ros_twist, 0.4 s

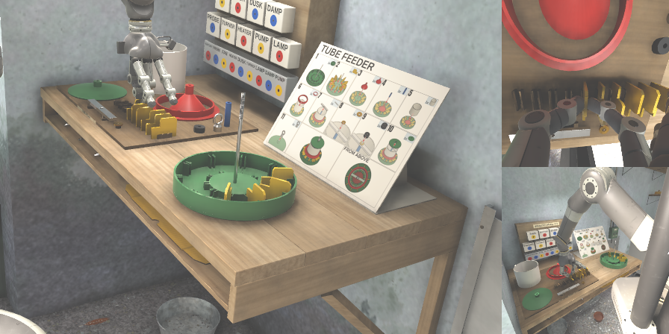R 431 402 905, 8 -12 -99, 56 -82 14, 0, tips 0 -13 175, 30 122 160, 0 11 177, -30 121 160. Camera 703 -1223 1433, 2 92 -40, 100 2 10

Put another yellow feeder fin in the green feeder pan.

twist: {linear: {x: 0.000, y: 0.001, z: 0.025}, angular: {x: 0.00, y: 0.00, z: 0.00}}
gripper: {position: 0.000}
thumb: {thumb_x: 0.000, thumb_y: 0.004, thumb_z: -0.001}
index: {index_x: 0.000, index_y: -0.023, index_z: 0.015}
middle: {middle_x: 0.000, middle_y: -0.004, middle_z: 0.000}
ring: {ring_x: 0.000, ring_y: -0.020, ring_z: 0.016}
